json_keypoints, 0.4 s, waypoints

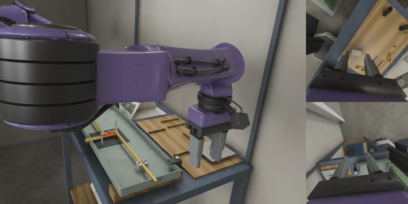R 440 -433 174, 0 0 -100, -100 0 0, 51. L 345 356 68, -9 19 -98, 91 42 0, 46. Base. Camera 92 -778 483, 47 80 -36, 87 -49 5
{"right": {"points": [439.7, -433.4, 294.0, 475.1, -433.3, 174.0, 404.5, -433.2, 174.0]}, "left": {"points": [356.1, 333.5, 185.6, 375.4, 370.4, 68.3, 315.4, 342.5, 68.3]}, "base": [0.0, 0.0, 0.000]}

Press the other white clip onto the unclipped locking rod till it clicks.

{"right": {"points": [439.6, -434.2, 294.0, 474.8, -433.7, 174.0, 404.2, -434.1, 174.1]}, "left": {"points": [355.8, 334.2, 144.6, 375.3, 370.3, 27.1, 315.2, 342.5, 27.3]}, "base": [-0.9, 0.0, 0.000]}
